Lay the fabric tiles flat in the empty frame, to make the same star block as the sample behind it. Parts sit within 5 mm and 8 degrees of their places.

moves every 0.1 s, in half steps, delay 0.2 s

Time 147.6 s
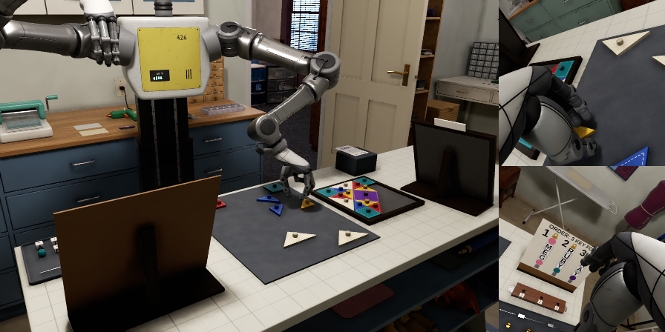C521 R412528506500600500538500408104t509490633i525612635m507613635r489613631e323513525 L531637544500600500403500523023t515469634i526430636m507429635r489457571e561550609

L473512503
L490504503
hold
hold
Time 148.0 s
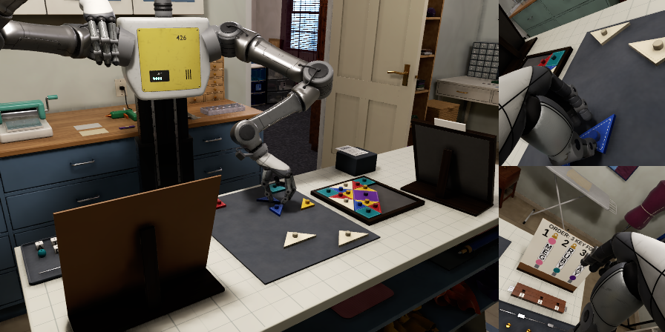C521 R411528506500600500538500408104t509490633i525612635m507613635r489613631e323514525 L519640544501600500402501522023t515469634i526430636m507429635r489457571e555556603

hold
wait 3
L502498501
hold
hold
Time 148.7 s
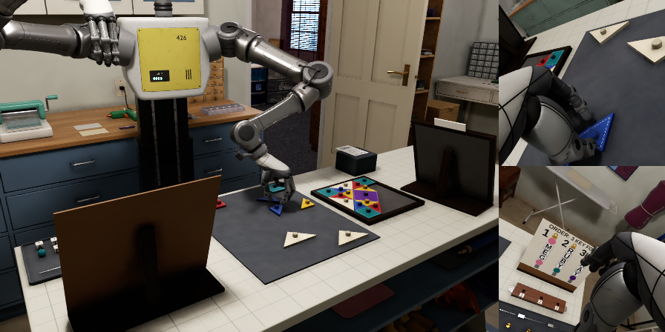C521 R411528506500600500538500408104t509490633i525612635m507613635r489613631e323514525 L519640544500600500402500522023t515469634i526430636m507429635r489457571e555556603

hold
L501512504t500497500i500504500m500503500
L502524505t501495500i500506500m500504500
L501522503i500506500m500504500
L501512503t501496500i500506500m500505500
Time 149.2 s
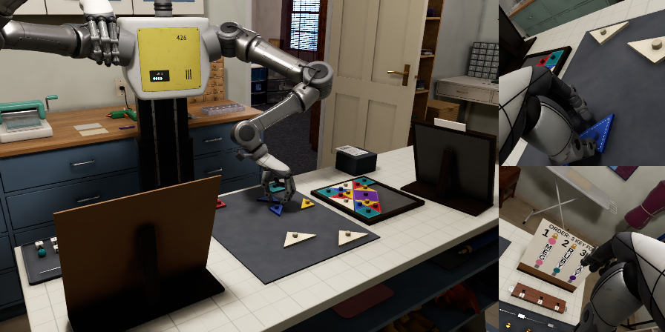C521 R411528506500600500538500408104t509490633i525612635m507613635r489613631e323514525 L519641544500600500402500522022t515469634i526430636m507430635r489457571e555557603

L499504502t501496500i500506500m500504500
L499500502t501496500i500506500m500505500
L499500502t500501500i500502499m500505500
Lm500505500
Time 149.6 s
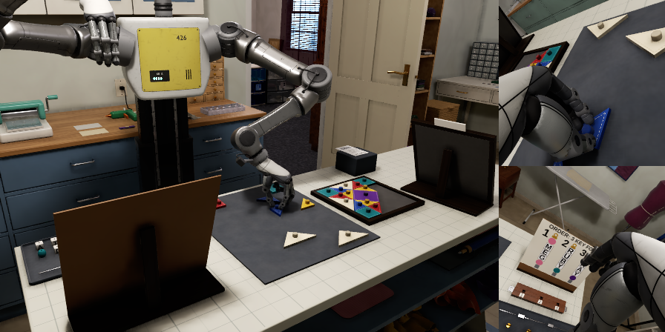C521 R412528506500600500538500408104t509490633i525612635m507613635r489613631e323514525 L519645544500600500402500522011t516464634i526437636m507436635r489457571e555559603

Lm500505500
Lm500502500
Lt500495499i499503499m500501499
L499498502t501490498i499505499m500502498r500500497
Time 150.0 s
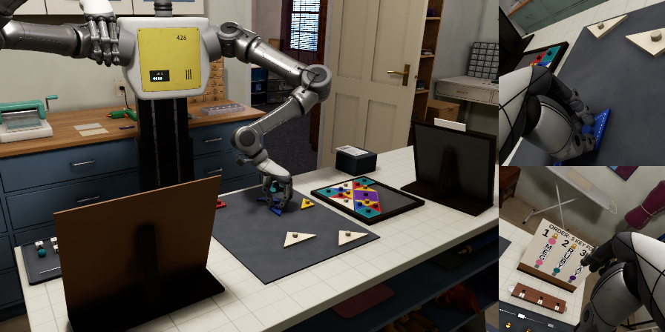C521 R412528506500600500538500408104t509490633i525612635m507613635r489613631e323514525 L519645544500600500402500522008t516464634i526439635m507441636r489457571e554559603

L499486502t501491498i499504499
L501472503t501492498i499504499r500500497
L511466506t500493498i499505498r500500497e512474502
L523468513t500493498m500503499r500500497
L548470526t500493498r500500497
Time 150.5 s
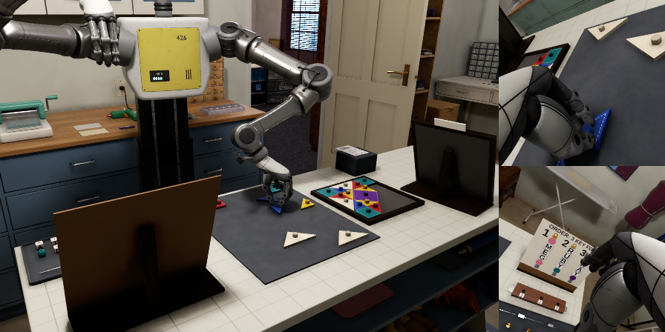C521 R412528506500600500538500408104t509490633i525612635m507613635r489613631e323514525 L519642544500600500402500522006t516462634i526439636m507441635r489456568e555558603

L575472538t500493498r500499497
L599482549t500492498r500499497e551452576
L613492557t500492498r500499497e547452586
L618498560t500492497r500499498e542456590
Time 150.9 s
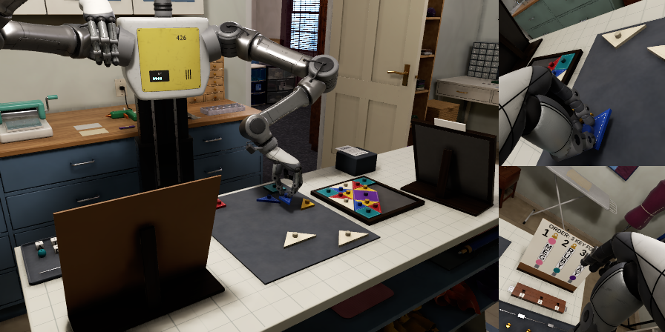C521 R411528506500600500538500408104t509490633i525612635m507613635r489613631e323514525 L529636549500600500402500522006t516463634i526439635m507441635r489456564e562551611

L619498559t500492497r500499498e535460592
L619498559t500492497r500499499e527460589
L619498559t500492498r500499499e520458580
L619498559e514460573
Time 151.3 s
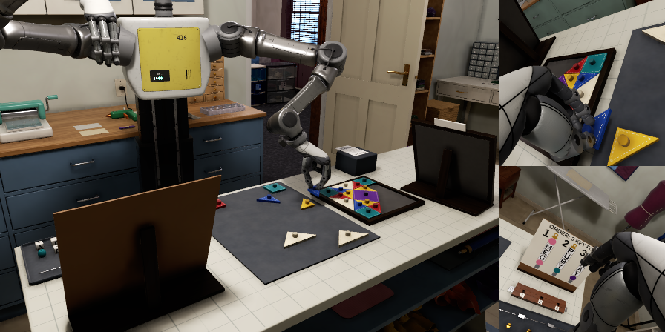C521 R412528506500600500538500408104t509490633i525612635m507613635r489613631e323514525 L555635561500600500402500522006t516462634i526439635m507441635r489455561e572541631

L617498558
L617498560
L615500557
L603504551500498500500e500484534
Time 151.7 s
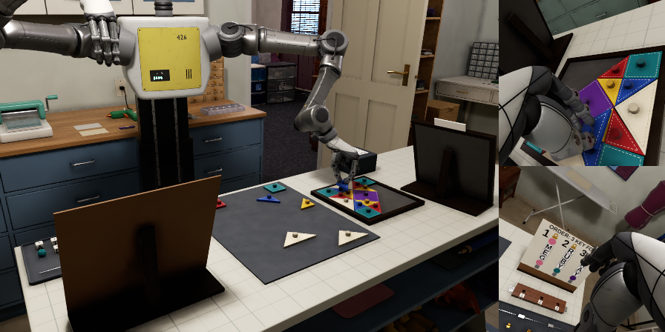C521 R412527506500600500538500408104t509490633i525612635m507613635r489613631e323513525 L581635573500600500402500522006t516462634i526439635m507441635r489454560e575532648

L584508544t500492498e499490519
L557508530t500492498
L532508518t500492498
L514504509t500492498
